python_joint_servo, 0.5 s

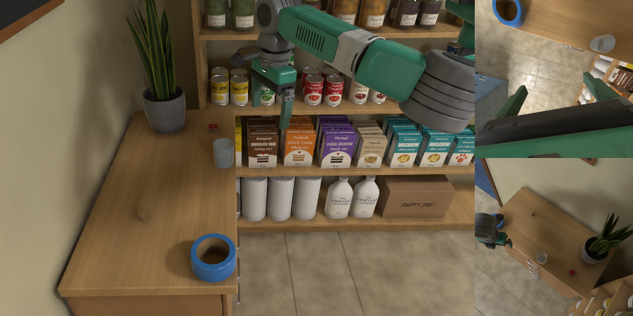R joints -53 102 80 107 -102 -96 96, 467 -5 280, 3 3 -100, 46 -89 -1, 110. Torso joints 383. Base. Camera 558 719 696, -2 -80 -60, -100 3 -1
arm.servo_j([-0.917, 1.786, 1.393, 1.868, -1.783, -1.680, 1.682])
arm.gripper.move(0.110)
torso.move(0.383)
base.move(0.000, 0.000, 0.000)

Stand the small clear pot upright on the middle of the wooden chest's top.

arm.servo_j([-0.897, 1.755, 1.420, 1.921, -1.680, -1.615, 1.705])
